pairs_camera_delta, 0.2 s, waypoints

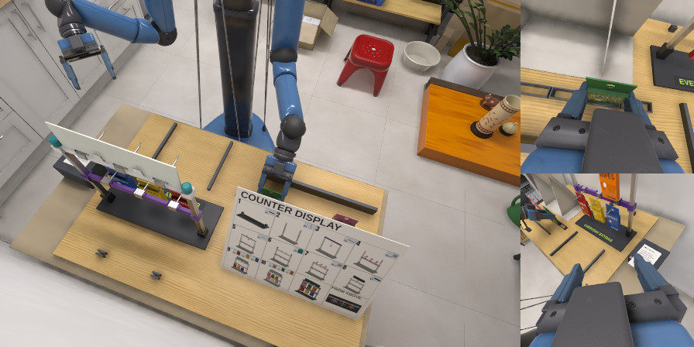R -496 -281 865, 35 92 16, -89 38 -26, 94. L 33 70 916, -30 94 17, -94 -32 12, 66. Base. Camera 1763, 5 -48 -88

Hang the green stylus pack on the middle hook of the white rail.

R: position x=+0 y=+0 z=+0 rotation rx=-0.3 ry=-0.2 rz=-0.8 | L: position x=+0 y=-2 z=-5 rotation rx=-0.3 ry=-0.3 rz=+0.2 grip=-3 | base forward=+0 left=+1 turn_left=+0.0
